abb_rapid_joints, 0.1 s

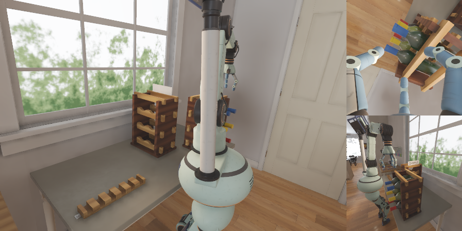R joints 89 13 92 4 71 -73, 11 -482 479, -3 -6 -100, 95 -30 -1, 85, tips 0 -51 147, 44 25 147, -44 25 147. Torso joints 303. Base. Camera -203 814 663, 39 -87 -30, -90 -43 7
MoveAbsJ [89.5,13.5,91.8,4.3,71.4,-72.9], vmax, fine, tool0;
g_MoveTo 85.2;
Set_thumb [0.0,-51.1,146.9];
Set_index [43.6,25.0,146.7];
Set_middle [-43.8,25.0,147.0];
Set_torso [302.7];
Set_base [0.0,0.0,0.0];

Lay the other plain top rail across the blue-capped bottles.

MoveAbsJ [92.7,12.3,89.8,4.0,75.0,-75.8], vmax, fine, tool0;
g_MoveTo 90.2;
Set_thumb [0.0,-53.1,146.8];
Set_index [46.3,26.3,146.4];
Set_middle [-46.4,26.3,146.8];
Set_base [0.1,-0.1,0.0];
